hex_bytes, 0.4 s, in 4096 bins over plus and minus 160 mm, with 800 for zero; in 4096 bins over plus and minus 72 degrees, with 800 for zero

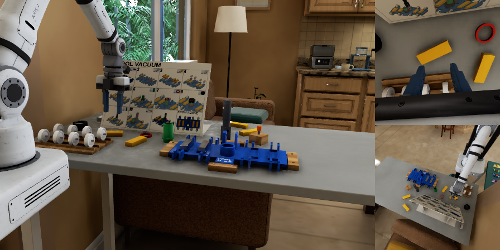R -269 248 1198, -4 100 -4, 96 3 -29, 44. Base. Camera 1169, 1 24 97, 100 -2 0

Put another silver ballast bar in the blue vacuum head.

9DE3EF8218178047DA9AA800800800
